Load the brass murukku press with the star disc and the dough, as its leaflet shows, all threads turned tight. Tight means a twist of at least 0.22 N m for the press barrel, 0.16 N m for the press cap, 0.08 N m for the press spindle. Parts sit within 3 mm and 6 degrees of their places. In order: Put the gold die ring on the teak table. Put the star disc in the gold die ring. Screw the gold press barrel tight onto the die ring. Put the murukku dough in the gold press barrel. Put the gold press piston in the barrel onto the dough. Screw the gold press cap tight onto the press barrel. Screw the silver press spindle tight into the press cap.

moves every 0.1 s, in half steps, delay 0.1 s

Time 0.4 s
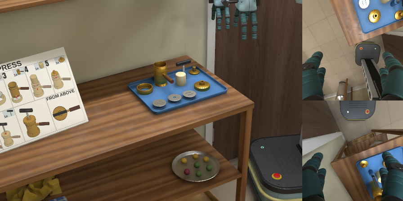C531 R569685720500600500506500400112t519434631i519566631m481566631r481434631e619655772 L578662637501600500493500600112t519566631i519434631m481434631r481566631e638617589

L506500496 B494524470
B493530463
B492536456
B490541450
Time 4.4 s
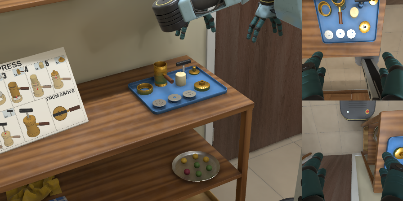C531 R609685678500600500408500461112t519434631i519566631m481566631r481434631e675655649 L534662642500600500592500540112t519566631i519434631m481434631r481566631e508617570

R503536497e499540502 L501536498e500540503
R503548500e499550502 L503546500e500550503
R503558500e500556500 L503558500e502558501
R503568500e501558498 L504568498e503562500
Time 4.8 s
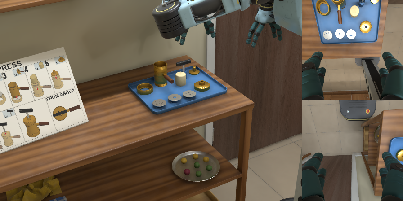C531 R609691678500600500408500461112t519434631i519566631m481566631r481434631e675660649 L534668642500600500592500540112t519566631i519434631m481434631r481566631e508622570

R504566498e501558498 L504566498e502560501
R504562498e500558500 L503560497e502560501
R501558498e500558500 L501556498e500558503
R501556498e499558502 L501556498e500558503
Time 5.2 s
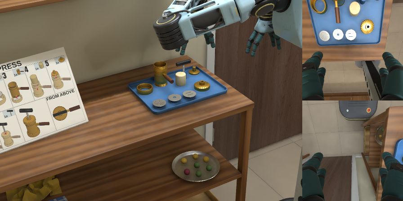C531 R609701678500600500408500461112t519434631i519566631m481566631r481434631e675670649 L534679642500600500592500540112t519566631i519434631m481434631r481566631e508632570

R501558498e499558502 L503558500e500560503
R503558500e500558500 L503558500e502560501
R503556500e500556500 L504556498e502560501
R503554500e499554502 L504552498e500556503
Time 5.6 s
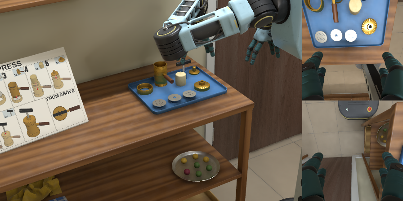C531 R609711678500600500408500461112t519434631i519566631m481566631r481434631e675679649 L534688642500600500592500540112t519566631i519434631m481434631r481566631e508641570

R501554498e499554502 L504554498e500556503
R501554498e499556502 L501552498e500556503
R503554500e499556502 L501554498e500558503
R503556500e500558500 L501554498e500558503
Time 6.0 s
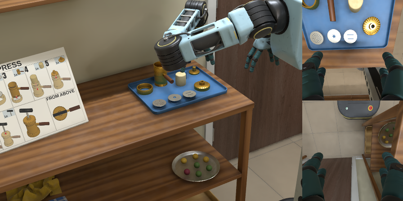C531 R609720678500600500408500461112t519434631i519566631m481566631r481434631e675688649 L534697642500600500592500540112t519566631i519434631m481434631r481566631e508650570

R504556498e500558500 L503556500e500560503
R504558498e500558500 L503558500e500560503
R501556498e499558502 L503556500e500560503
R501558498e499558502 L503556500e502560501
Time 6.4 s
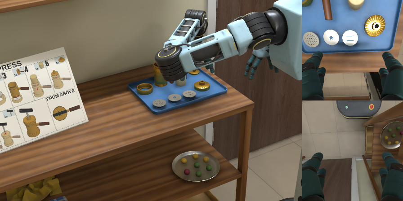C531 R609729678500600500408500461112t519434631i519566631m481566631r481434631e675697649 L534706642500600500592500540112t519566631i519434631m481434631r481566631e508659570

R501556498e499558502 L503556497e502558501
R503556500e499558502 L503556497e500558500
R503554500e499558502 L503554497e500558503
R503548500e496556502 L503548500e500558503
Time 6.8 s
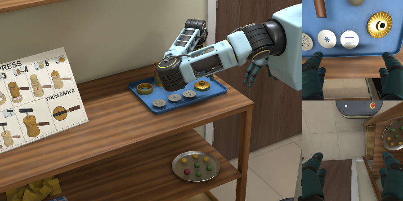C531 R609738678500600500408500461112t519434631i519566631m481566631r481434631e675706649 L534715642500600500592500540112t519566631i519434631m481434631r481566631e508668570

R501538498e496550502 L503538500e499550504
R501526498e496534502 L503526500e500536503
hold
hold
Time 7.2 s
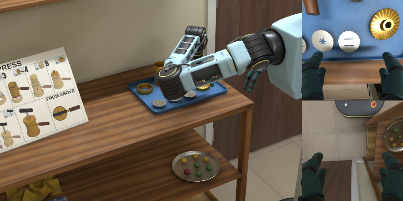C531 R609744678500600500408500461112t519434631i519566631m481566631r481434631e674714649 L534721642500600500592500540112t519566631i519434631m481434631r481566631e508676570

hold
hold
L491470498500496500500
L476442498500486500500t500494500i500506500m500506500r500494500
L433436493502466501500t500488500i500512500m500512500r500488500
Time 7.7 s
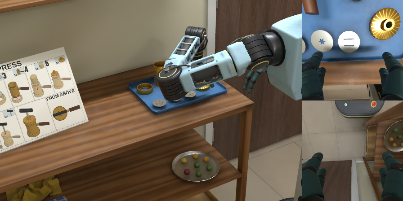C531 R609744678500600500408500461112t519434631i519566631m481566631r481434631e674715649 L534721642500600500592500540112t519566631i519434631m481434631r481566631e508677570

L390450489499444502500t500488500i500512500m500512500r500488500
L354470485499426502500t500489500i500511500m500511500r500489500
L337484483500416500500t500489500i500511500m500511500r500489500
L329494490502410501500t500498500i500503500m500503500r500497500
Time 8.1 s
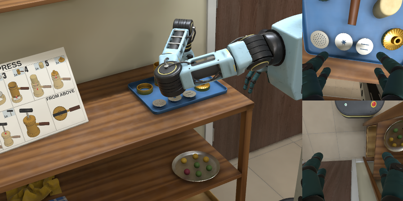C531 R609744678500600500408500461112t519434631i519566631m481566631r481434631e674715649 L519713641500600500579500562091t519553631i519446631m481446631r481554631e507671566

R503500500 L333502501500406503500t500489500i500518500m500518500r500482500
L352512530500402503500t500496500i500504500m500504500r500496500
L381524565500400503500i500503500m500503500r500497500
L424536603499402504500
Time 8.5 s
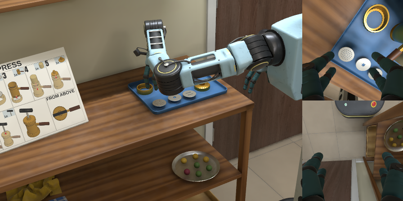C531 R609744678500600500408500461112t519434631i519566631m481566631r481434631e675715649 L492712641501600500539499592068t519543631i519458632m481458632r481542632e506670567

L462544627499410504500
L489548616499430504500t500501500
L502546588499452504500
L505534551501472506500
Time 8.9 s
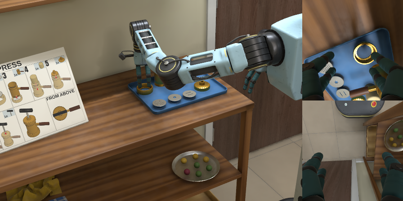C531 R609745678500600500408500461112t519434631i519566631m481566631r481434631e675715649 L482719658502600500490501599071t519543631i519456632m481456632r481544632e510676588

hold
hold
hold
hold
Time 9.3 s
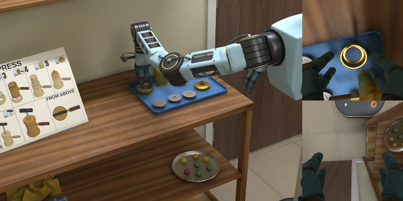C531 R609744678500600500408500461112t519434631i519566631m481566631r481434631e675715649 L482723664501600500478500597072t519544631i519456632m481456632r481544632e512677594

hold
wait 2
L504498498
L504496498
hold
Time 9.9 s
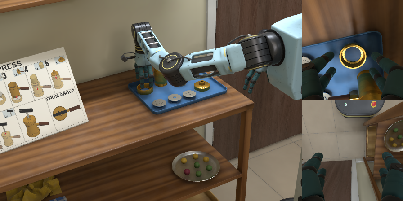C531 R609744678500600500408500461112t519434631i519566631m481566631r481434631e675715649 L482723664500600500478500597072t519544631i519456632m481456632r481544632e512677594

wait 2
L503516500
L503534500
L504544498
L504544498
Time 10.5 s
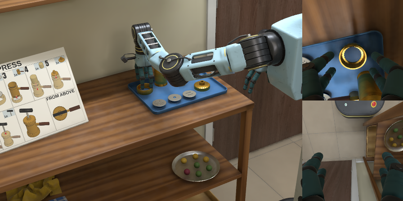C531 R609744678500600500408500461112t519434631i519566631m481566631r481434631e675715649 L482725664500600500478500597072t519544631i519456632m481456632r481544632e513678594

L504532498
L504522498t500495500i500505500m500505500r500495500
Lt500489500i500511500m500511500r500489500
L501506498t500489500
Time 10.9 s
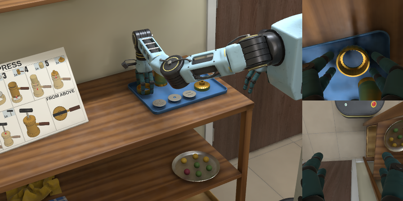C531 R609744678500600500408500461112t519434631i519566631m481566631r481434631e675715649 L483731664500600500478500597071t519543631i519457632m481457632r481544632e513680594

L501502498t500499499i500502499m500502499r500498499
Lt500496499i500509499m500508499r500493499
Lt500489498i500519497m500518497r500483497
Lt500484497i500525495m500524495r500477495
Li500523495m500522495
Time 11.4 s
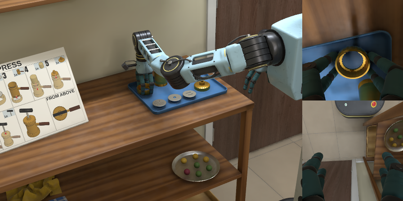C531 R609744678500600500408500461112t519434631i519566631m481566631r481434631e675715649 L483732664500600500478500597056t519536631i519464631m481465631r481535631e514680594

hold
L503494500t500486498
L501470498
L501440496
L497406482
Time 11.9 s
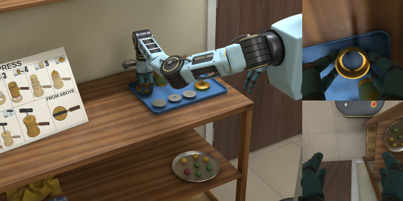C531 R609745678500600500408500461112t519434631i519566631m481566631r481434631e675715649 L482731664500600500478500597055t519535630i519464631m481465631r481535631e513680594

L491392461
L479426425500502500500
L469478391
L461524369
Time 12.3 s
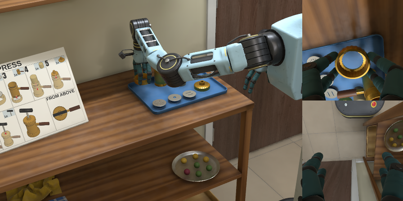C531 R609745678500600500408500461112t519434631i519566631m481566631r481434631e675715649 L480717658499600500478499598055t519535630i519464631m481465631r481535631e510675589

L459546359498504499500
L459554362
L464554371
L471544398
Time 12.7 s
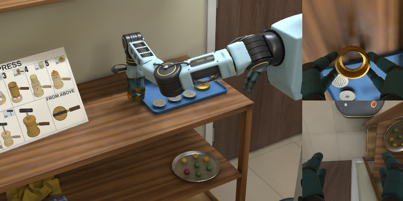C531 R609744678500600500408500461112t519434631i519566631m481566631r481434631e675715649 L473725636500600500479500598055t519535630i519464631m481465631r481535631e507673569

L479536425
L489532457
L496530476t500490499i500517497m500516497r500484497
L501520490t500497500i500506500m500506500r500494500
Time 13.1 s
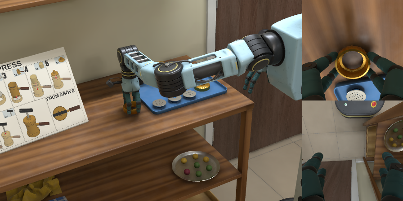C531 R609744678500600500408500461112t519434631i519566631m481566631r481434631e675715649 L470731625500600500480500598055t519535630i519464631m481465631r481535631e507667558

Lt500501500i500499500m500499500r500501500
L503502497t500503500i500497500m500497500r500503500
Lt500505500i500495500m500495500r500505500
Lt500507500i500493500m500493500r500507500
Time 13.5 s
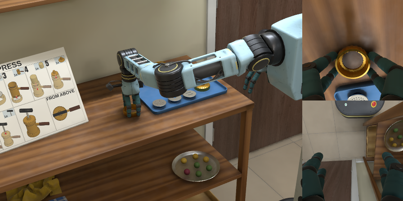C531 R609744678500600500408500461112t519434631i519566631m481566631r481434631e675715649 L470733624500600500480500598060t519538631i519462631m481463631r481538631e507667558

Li500495500
Lt499502501m500497500r500503500
hold
Lt500499500
hold
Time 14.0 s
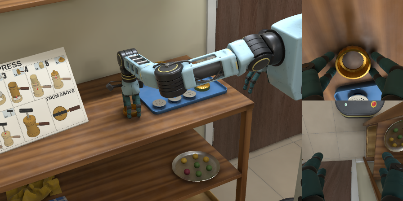C531 R609744678500600500408500461112t519434631i519566631m481566631r481434631e675715649 L470734624500600500480500598070t519543631i519457631m481457631r481543631e507667558

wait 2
L504470501
L510440503
L534410513500502500500
L559396523t500494500i500505500m500506500r500494500
L593404536i500511500m500510500r500490500
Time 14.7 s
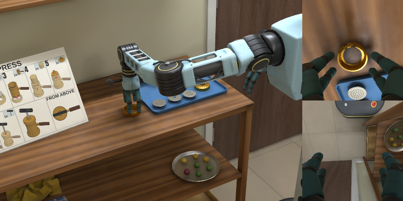C531 R609744678500600500408500461112t519434631i519566631m481566631r481434631e675715649 L471727625500600500480500598070t519543631i519457631m481457631r481543631e507665557

L615418547500502500500r500495500
L631434552t500495500i500504500m500505500r500495500
L638444556t500499500i500501500m500501500r500499500e499540538
L641450555t500494500i500507499m500507499r500491499
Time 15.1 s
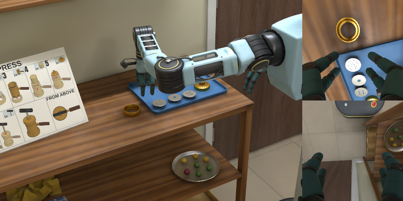C531 R609744678500600500408500461112t519434631i519566631m481566631r481434631e675715649 L487713631499600500481500598055t519537631i519466631m481466631r481536631e506663557

L637462554500502497500t500497500i500502500m500502500r500497500e500544565
L612508544t500493499i500510498m500510498r500490498e502534551
L580558533t499500500i500499500m500498500r500501500
L548582517t500501500i500498500
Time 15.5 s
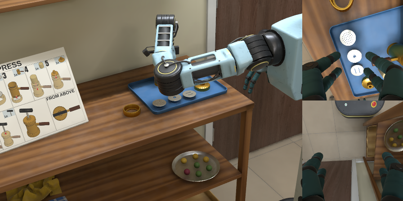C531 R609745678500600500408500461112t519434631i519566631m481566631r481434631e674715649 L507707640499600500481500598046t519532631i519469631m481470631r481531631e506670566

L525578508
L512552502
L506528499m500499500
hold
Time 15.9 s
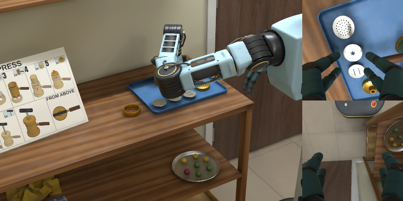C531 R609744678500600500408500461112t519434631i519566631m481566631r481434631e674715649 L513719642500600499482501598048t519533631i519468631m481468631r481532631e507673567

hold
hold
hold
L501522498502504501500
L501546498
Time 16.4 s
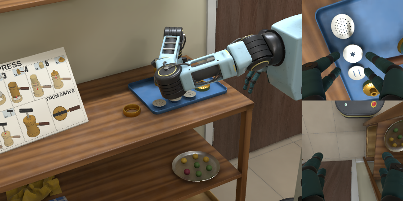C531 R609744678500600500408500461112t519434631i519566631m481566631r481434631e675715649 L513721642500600500482500598048t519533631i519468631m481467631r481532631e507674567

L500560497500506500500
L501556498
L501540498
L503524500t500495500i500505500m500505500r500495500
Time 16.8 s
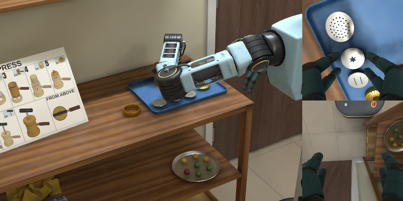C531 R609744678500600500408500461112t519434631i519566631m481566631r481434631e674715649 L513729642500600500484500599049t519533631i519468631m481467631r481532631e508675566

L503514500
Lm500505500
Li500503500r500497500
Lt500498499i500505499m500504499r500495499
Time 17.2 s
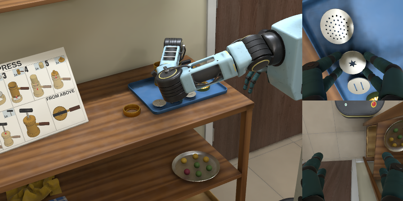C531 R609744678500600500408500461112t519434631i519566631m481566631r481434631e674715649 L513732642500600500485500599041t519529631i519471631m481471631r481529631e508676566

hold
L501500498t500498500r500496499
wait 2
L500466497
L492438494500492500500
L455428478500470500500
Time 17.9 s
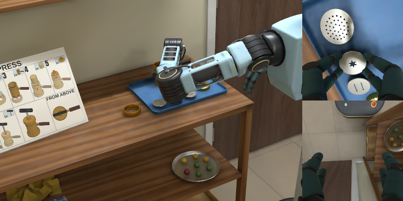C531 R609745678500600500408500461112t519434631i519566631m481566631r481434631e674715649 L513732642500600500485500599040t519528631i519472631m481472631r481528631e508676566

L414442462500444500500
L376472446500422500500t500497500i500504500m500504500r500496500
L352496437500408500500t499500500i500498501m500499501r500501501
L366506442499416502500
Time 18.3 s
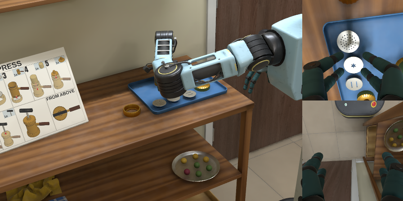C531 R609744678500600500408500461112t519434631i519566631m481566631r481434631e674715649 L502723638501600500462500592034t519526631i519476630m481475630r481525630e507669561

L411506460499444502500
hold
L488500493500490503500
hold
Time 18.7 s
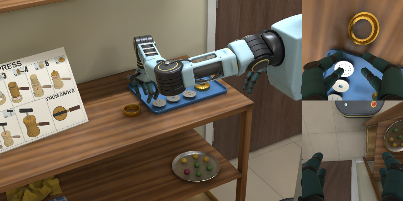C531 R609744678500600500408500461112t519434631i519566631m481566631r481434631e675715649 L485724631501600500431501573037t518527631i519474631m481474631r481526631e507665557

Lt501500500
hold
L509496502t500509500i500491500m500491500r500509500
L526490509500496500500m500490500r500510500
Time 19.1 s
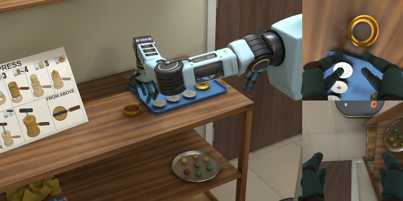C531 R609744678500600500408500461112t519434631i519566631m481566631r481434631e675715649 L484724630500600500430500572037t519527631i519473631m481474631r481526631e507665557

L553484521500494500500i500492500
L585474535500488500500
L609468544500486500500
L616466548500484500500
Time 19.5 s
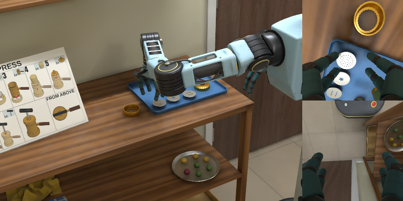C531 R609744678500600500408500461112t519434631i519566631m481566631r481434631e675715649 L493721634500600500427500569054t518535631i519465631m481464631r481535631e507666558

L609468544500486500500
L585474535501490498500
L560482522501492498500
L534490510
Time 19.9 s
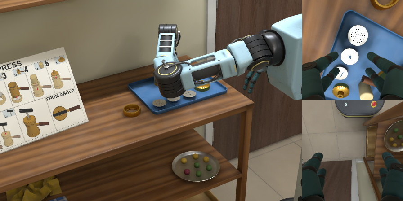C531 R609745678500600500408500461112t519434631i519566631m481566631r481434631e674715649 L509717641500600500423500563055t518535631i519465631m481464631r481536631e507671565

hold
L507496501500500500500
hold
L503498500
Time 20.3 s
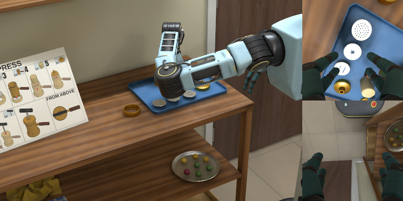C531 R609744678500600500408500461112t519434631i519566631m481566631r481434631e674715649 L511716642500600500422500562055t518535631i519465631m481464631r481536631e507673566

hold
L501506498
L503528500
L503548500
L503558500
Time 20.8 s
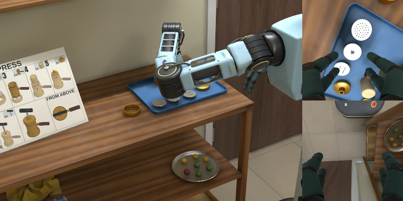C531 R609744678500600500408500461112t519434631i519566631m481566631r481434631e674715649 L511717642500600500422500562055t518535631i519465631m481464631r481536631e507673566

L503552497
L504534498
L504518498
hold
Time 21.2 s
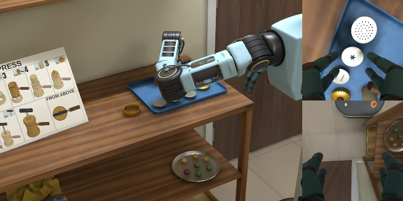C531 R609744678500600500408500461112t519434631i519566631m481566631r481434631e674715649 L511726642500600500422500562055t518535631i519465631m481464631r481536631e508675566

hold
hold
hold
L501508498
L501518498
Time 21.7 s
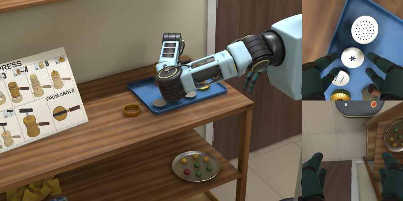C531 R609744678500600500408500461112t519434631i519566631m481566631r481434631e675715649 L512727642500600500422500562055t518535631i519465631m481464631r481536631e508675566

L501526498
L501526498
L501522498
L501514498t500495500i500505500m500505500r500495500
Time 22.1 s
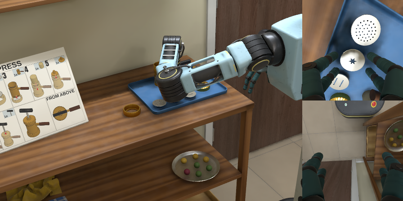C531 R609744678500600500408500461112t519434631i519566631m481566631r481434631e674715649 L511730642500600500422500562055t518535631i519465631m481464631r481536631e508676566

L501510498
Lt500495500i500505500m500505500r500495500
Lt500495500i500505500m500505500r500495500
L504500498t500496500i500505500m500505500r500495500
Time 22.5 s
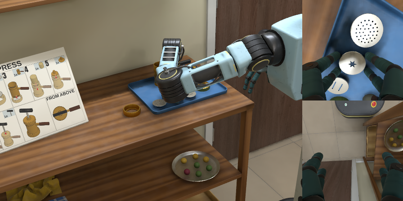C531 R609744678500600500408500461112t519434631i519566631m481566631r481434631e674715649 L511732642500600500422500562046t518531631i519468631m481468631r481532631e508676565

Lt500499500i500503499m500503499r500497499
Lt500498500i500505499m500505499r500495499
Li500504499
hold
L503496500
L503484500
L501470498
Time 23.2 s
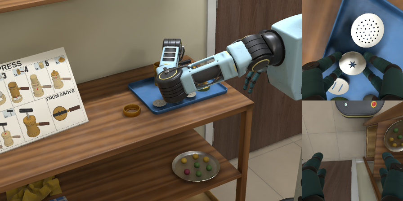C531 R609744678500600500408500461112t519434631i519566631m481566631r481434631e674715649 L511732642500600500422500562041t518529631i519472631m481470631r481529631e508676565

L495458496500498500500
L485456493500494500500
L460464482500482500500
L432476469500470500500
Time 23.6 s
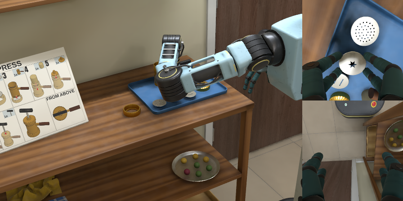C531 R609744678500600500408500461112t519434631i519566631m481566631r481434631e674715649 L511727642500600500421500561041t518529631i519472631m481470631r481529631e508675565

L408488457500460500500
L392492451500454500500
L385496448500450500500
L382496448499450502500
